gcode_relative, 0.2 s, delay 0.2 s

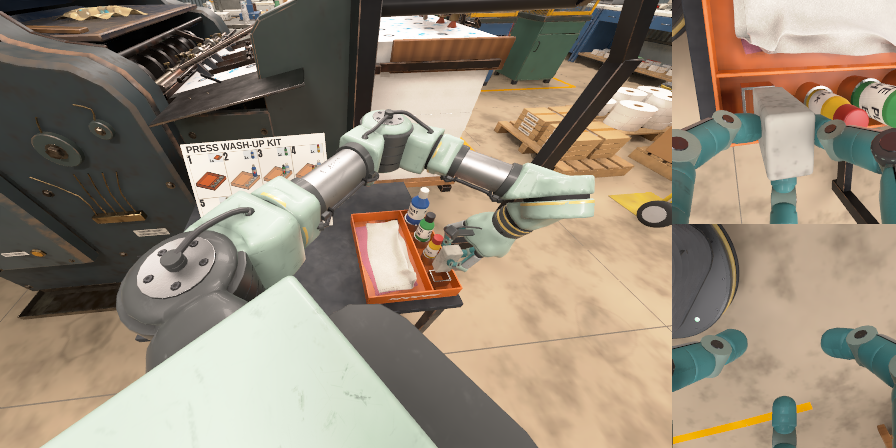R 302 -354 202, 0 -1 -100, 8 -100 1, 55, tips 0 -35 146, 31 18 146, -31 18 146. L 495 105 142, 1 30 -95, 9 95 30, 26, tips 0 22 146, 20 -12 147, -15 -9 146. Base. Head 49 48. Camera 77 57 597, 44 50 -74, 75 -66 0

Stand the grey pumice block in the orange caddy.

T1 G91 G1 X0.0 Y0.0 Z0.0 A0.0 B0.0 C0.0 S55.0
T2 G91 G1 X0.1 Y-0.5 Z-0.2 A0.0 B0.0 C0.0 S11.2
T2 M100 (index) 1.0 0.1 0.9
